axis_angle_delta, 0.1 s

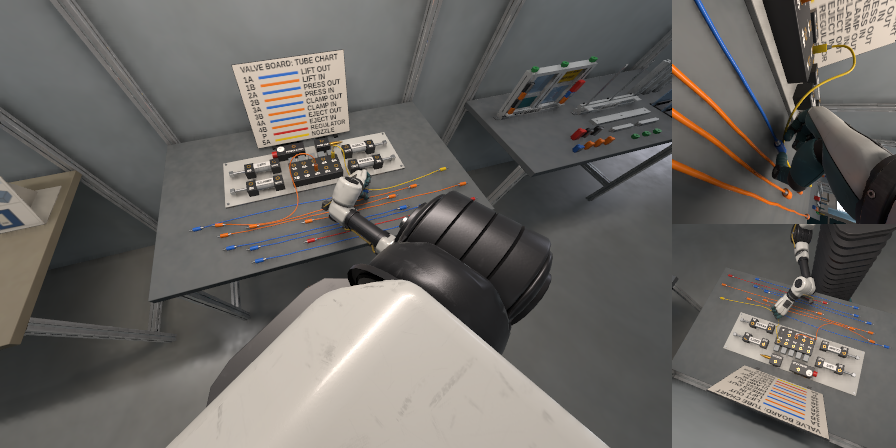R 338 -512 9, -32 -52 -79, 85 -53 0, 9, tips 17 29 107, 18 64 108, 7 43 74, -10 40 66, -21 39 60. Base. Head -45 60. Camera 39 -52 695, 35 -35 -87, -71 -71 0

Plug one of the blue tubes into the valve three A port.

position: 0.1 0.0 -0.9; rotation: 0.03 -0.77 0.64 0.1; gripper: 0.9; thumb: 0.0 -0.1 0.0; index: 0.0 0.0 0.0; middle: 0.0 0.0 -0.1; little: 0.0 0.0 0.0
base: 0.0 0.0 0.0
